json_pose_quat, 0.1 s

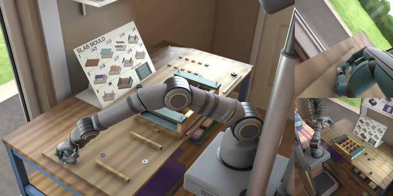R 566 363 10, 0 0 -100, 98 21 0, 8, tips 15 24 90, 15 53 91, 5 37 56. Base. Camera -187 883 879, 49 -67 -56, -81 -59 -1
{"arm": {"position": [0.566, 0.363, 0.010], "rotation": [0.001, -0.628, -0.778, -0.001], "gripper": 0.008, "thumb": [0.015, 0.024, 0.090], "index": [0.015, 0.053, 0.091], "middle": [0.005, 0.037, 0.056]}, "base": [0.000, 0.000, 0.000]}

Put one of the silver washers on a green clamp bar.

{"arm": {"position": [0.567, 0.363, 0.014], "rotation": [0.001, -0.629, -0.778, -0.001], "gripper": 0.000, "thumb": [0.015, 0.028, 0.089], "index": [0.016, 0.049, 0.089], "middle": [0.005, 0.036, 0.055]}}
